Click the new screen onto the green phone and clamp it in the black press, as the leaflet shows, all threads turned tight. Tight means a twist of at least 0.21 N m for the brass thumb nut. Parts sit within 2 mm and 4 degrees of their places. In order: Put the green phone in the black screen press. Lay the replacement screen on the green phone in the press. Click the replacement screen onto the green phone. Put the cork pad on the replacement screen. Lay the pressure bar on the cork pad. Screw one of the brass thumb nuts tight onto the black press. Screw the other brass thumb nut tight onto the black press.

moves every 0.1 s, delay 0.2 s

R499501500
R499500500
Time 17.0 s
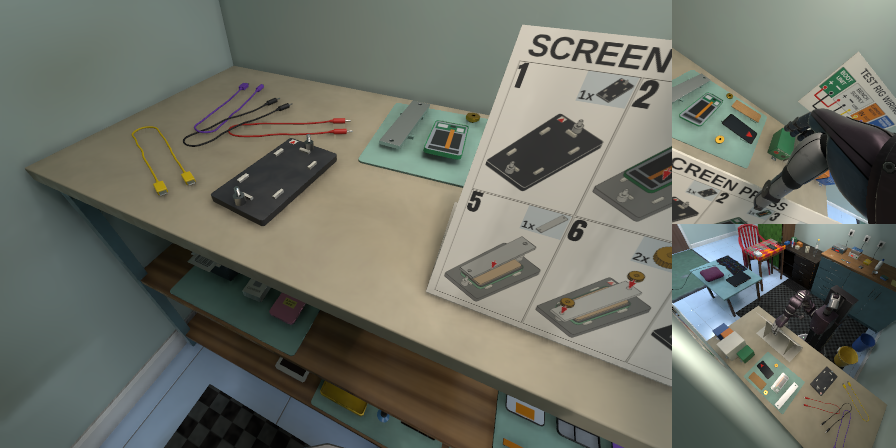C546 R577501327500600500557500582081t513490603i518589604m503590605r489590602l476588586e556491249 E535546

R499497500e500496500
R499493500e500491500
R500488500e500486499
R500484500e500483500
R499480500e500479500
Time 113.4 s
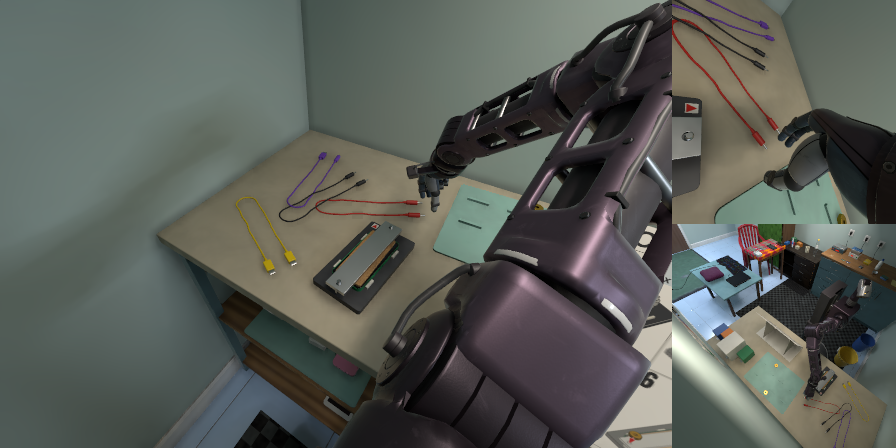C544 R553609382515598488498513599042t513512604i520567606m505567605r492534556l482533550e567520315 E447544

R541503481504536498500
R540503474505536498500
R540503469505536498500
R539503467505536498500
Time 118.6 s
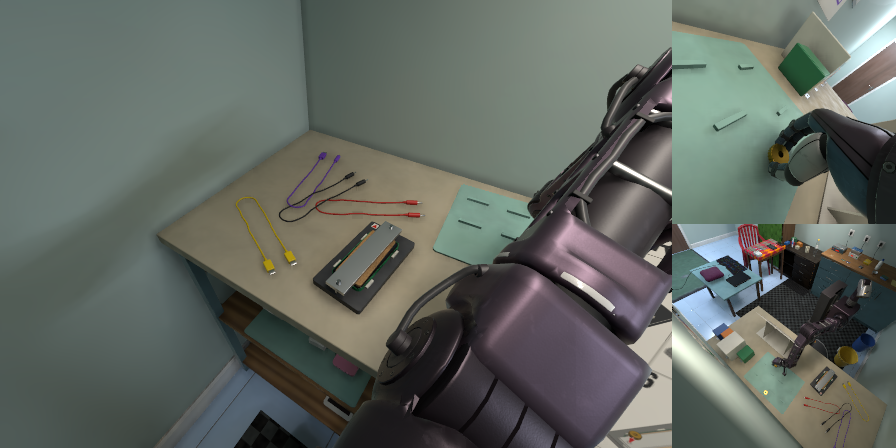C544 R614624341504600499596496471021t513523604i520556605m505557605r492534551l482533546e573527313 E447544

R499495499r500501498l500501499
R499489499
R499482500
R499479500
R499478499
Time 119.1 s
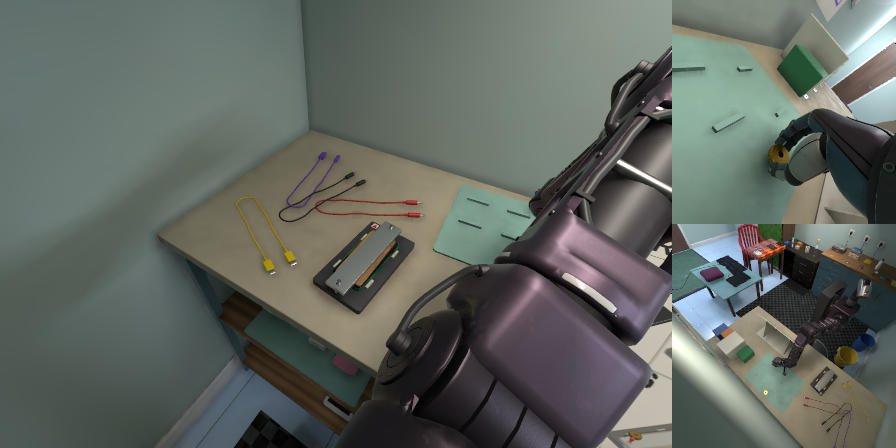C544 R614622341504600499596496472021t513523604i520556605m505557605r492534548l482534544e573525312 E447544

R499483499r499501499l500501499
hold
R499497500
hold
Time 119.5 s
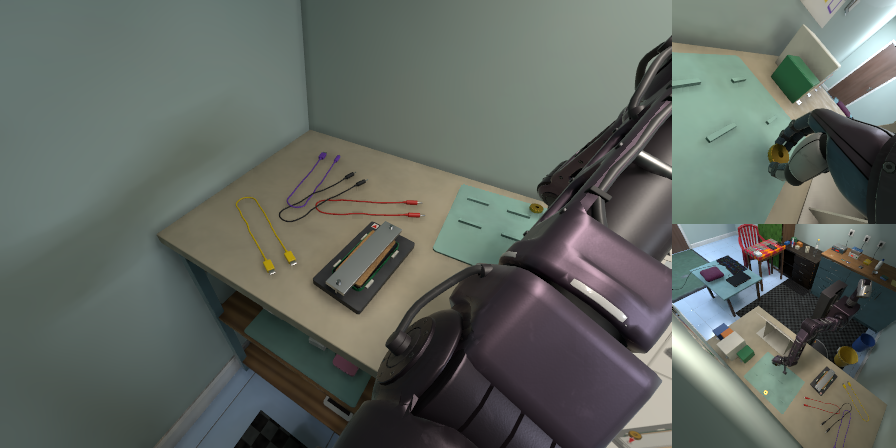C544 R614614341504600499596496472021t513523604i520556605m505557605r492535548l482534543e572519309 E447544

hold
R487499504501493499500
R473497510503485498500
R458494516504477496500
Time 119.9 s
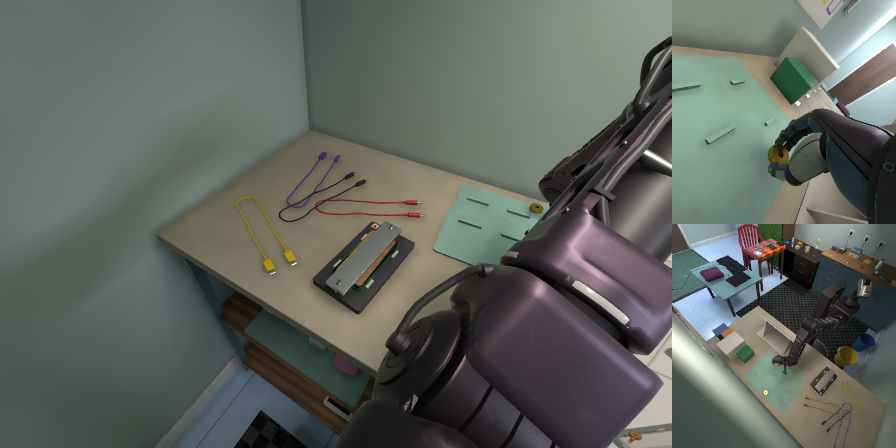C544 R614613341504600499596496471021t513523604i520556605m505557605r491535547l482535543e572519308 E447544

R450492519505473496500
R446492520505471496500e493487496
R445492520505470496500
R445493520505469496500
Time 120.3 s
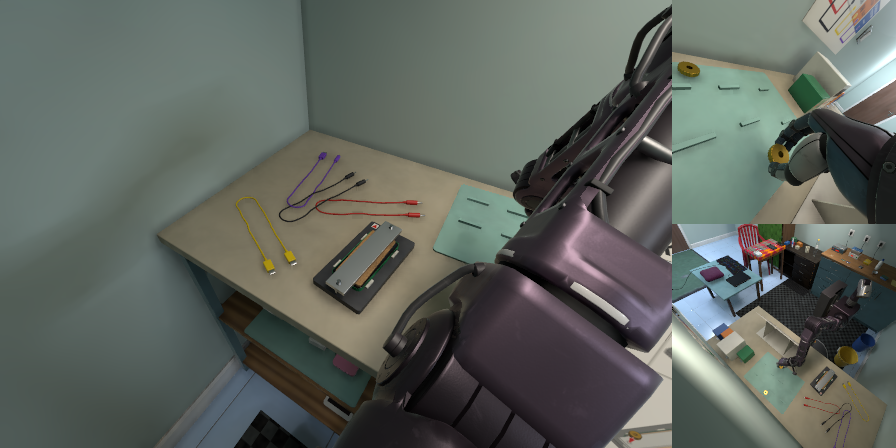C544 R601611347508600505600492497021t513523604i520556605m505557605r491535547l482535543e568514308 E447544

R445493520504468497500
R446494519502468498500
R446495518500467498500
R448497517498467498500
